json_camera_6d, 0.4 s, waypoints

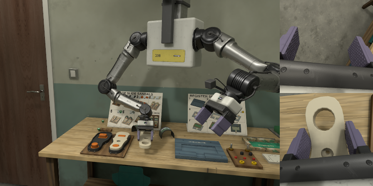R 31 266 1217, -4 88 -47, -100 -2 5, 65. L 221 100 670, -63 77 1, -21 -18 96, 94. Base. Camera 576, 1 -98 -19
{"right": {"position": [0.031, 0.266, 1.217], "rotation": [-0.036, -0.469, -0.883, -0.999, -0.018, 0.050], "gripper": 0.065}, "left": {"position": [0.221, 0.100, 0.670], "rotation": [-0.744, -0.605, -0.283, -0.214, -0.185, 0.959], "gripper": 0.094}, "base": [0.000, 0.000, 0.000]}

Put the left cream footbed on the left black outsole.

{"right": {"position": [-0.112, 0.247, 1.238], "rotation": [-0.055, -0.470, -0.881, -0.997, -0.023, 0.075], "gripper": 0.057}, "left": {"position": [0.221, 0.100, 0.670], "rotation": [-0.745, -0.605, -0.283, -0.215, -0.184, 0.959], "gripper": 0.094}, "base": [0.000, 0.000, 0.000]}
